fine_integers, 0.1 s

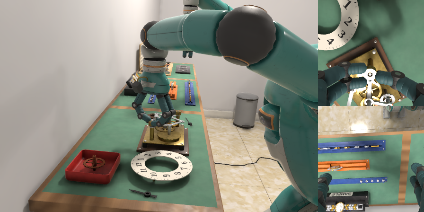R 416 -338 212, 0 0 -100, 0 100 0, 126, tips 0 -75 146, 12 74 147, -12 74 147. L 508 150 69, 0 -1 -100, 86 -52 0, 11, tips 0 15 129, 12 -14 131, -12 -13 130. Base. Camera 446 903 355, 6 -95 -30, -100 -8 5
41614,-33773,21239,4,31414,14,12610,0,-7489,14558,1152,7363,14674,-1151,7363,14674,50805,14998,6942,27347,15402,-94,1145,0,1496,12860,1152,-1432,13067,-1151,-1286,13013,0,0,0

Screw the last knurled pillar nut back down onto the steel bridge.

41619,-33779,21244,4,31415,14,12610,0,-7487,14559,1152,7361,14675,-1151,7361,14675,50853,15005,6942,30288,8201,-30,0,0,1175,12694,1152,-902,12779,-1152,-944,12819,-12,-11,-2
